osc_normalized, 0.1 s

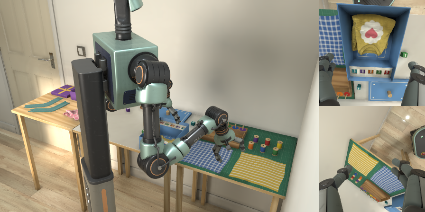R 433 -269 1049, 42 0 -91, -85 34 -40, 92, tips 0 -55 146, 12 54 147, -12 54 147. L 372 276 969, 0 0 -100, -60 80 0, 126, tips 0 90 136, 12 -89 137, -12 -89 137. Base. Camera -313 -1114 1819, 38 81 -44, 91 -42 0

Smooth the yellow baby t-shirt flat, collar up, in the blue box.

[0.000, 0.000, 0.000, 0.000, 0.000, 0.000, -0.46, 0.000, 0.000, 0.000, 0.000, 0.000, 0.000, 0.000, 0.000, 0.000, -0.004, -0.003, -0.021, 0.000, 0.000, 0.000, -1.00, 0.000, -0.012, 0.006, 0.000, 0.008, 0.003, 0.000, 0.015, 0.006, 0.000, 0.000, 0.000]
